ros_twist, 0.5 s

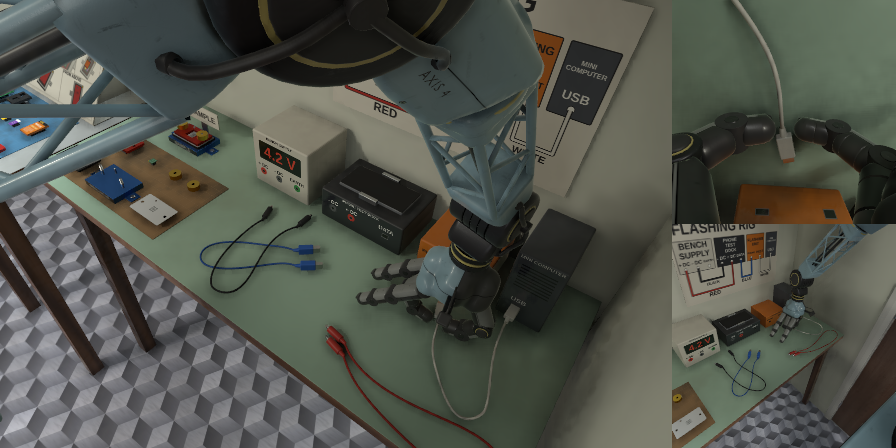R 705 -259 5, -3 9 -100, -30 95 9, 16, tips 0 -20 158, 30 125 157, 0 19 160, -30 126 156. Camera 248 -457 676, 52 50 -69, 71 -70 3

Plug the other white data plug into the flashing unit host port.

twist: {linear: {x: 0.012, y: 0.003, z: 0.000}, angular: {x: 0.05, y: 0.02, z: 0.29}}
gripper: {position: 0.016}
thumb: {thumb_x: 0.000, thumb_y: -0.001, thumb_z: -0.002}
index: {index_x: 0.000, index_y: 0.000, index_z: 0.000}
middle: {middle_x: 0.000, middle_y: 0.000, middle_z: 0.000}
ring: {ring_x: 0.000, ring_y: 0.000, ring_z: 0.000}
